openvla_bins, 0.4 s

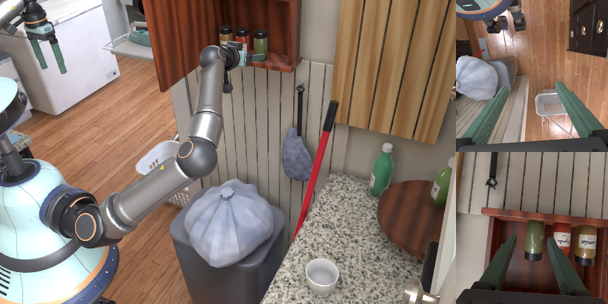R 72 -290 1168, 49 -25 84, -87 -25 43, 52. L -553 -268 1229, 7 79 61, -87 -25 43, 80. Camera 1876, -7 -79 -61

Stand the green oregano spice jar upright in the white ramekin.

127 119 127 128 128 128 166 128 128 128 128 128 128 255
